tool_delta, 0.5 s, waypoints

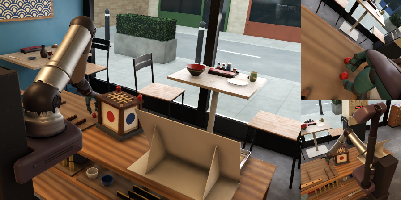R -275 683 1428, 0 100 0, 62 0 79, 29, tips 15 25 124, 24 69 125, 6 69 125, -10 40 66, -22 39 59. Base. Camera 1580, 2 39 92, 100 -5 0

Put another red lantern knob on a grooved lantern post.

R500500528500500500490t500505500i500496500m500494499r500500500l500500500
